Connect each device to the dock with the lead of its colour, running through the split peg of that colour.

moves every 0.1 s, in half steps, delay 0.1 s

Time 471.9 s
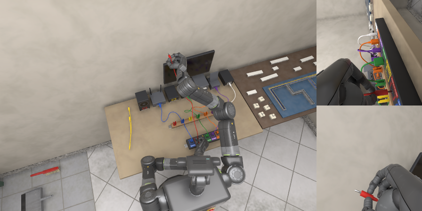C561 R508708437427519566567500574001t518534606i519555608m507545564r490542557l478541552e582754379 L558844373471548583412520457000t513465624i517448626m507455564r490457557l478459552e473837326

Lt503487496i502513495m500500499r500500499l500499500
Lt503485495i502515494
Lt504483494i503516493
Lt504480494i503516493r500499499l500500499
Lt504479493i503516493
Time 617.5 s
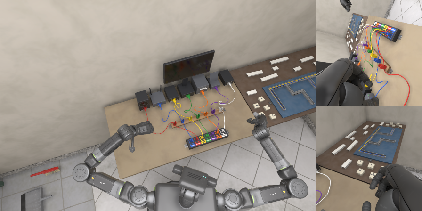C561 R642808393474580554592503540014t518526607i518568608m506543574r490540566l478539559e660782284 L473807376499589546401505488012t515472624i515434625m506457574r490459566l478461559e392782305

hold
hold
hold
hold
L525504494504498501500t500501500
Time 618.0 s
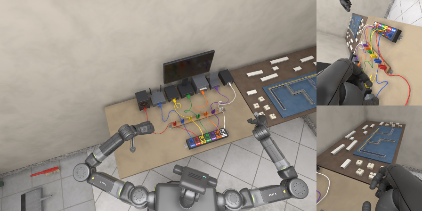C561 R643808393474580554592503540014t518526607i518568608m506543574r490540566l478539559e660782284 L474806375498589546401504488012t515472624i515434625m506457574r490459566l478461559e392782305

L559508487509496502500
L590512482513496505500
L610516480517494504500
L618518478517492504500
L620518478517492504500
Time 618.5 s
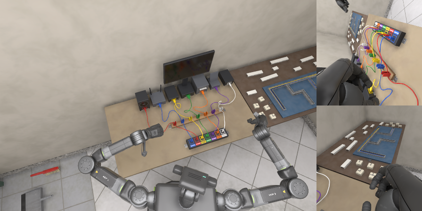C561 R643808393474580554592503540014t518526607i518568608m506543574r490540566l478539559e660782284 L491809372494584554401503485013t515473624i515434625m506457574r490459566l478461559e399783317

L622518477520494506500e611512615
L622518477520494506500e630512609
L620516478519492504500e644514595
L622518475519492504500e659516582
L622518475519494504500e667514560
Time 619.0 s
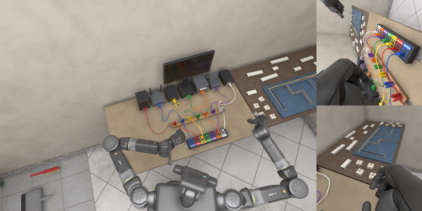C561 R643809393474580554592503540014t518526607i518568608m506543574r490540566l478539559e660782284 L523814367486574566402500479013t515473624i515434625m506457574r490459566l478461559e430787346

L622518475520494506500e667510541
L622518475520494506500e667508523
L620520476519494504500e659508504
L615526483517494504500e643516489
L605536495515496503500e618546476
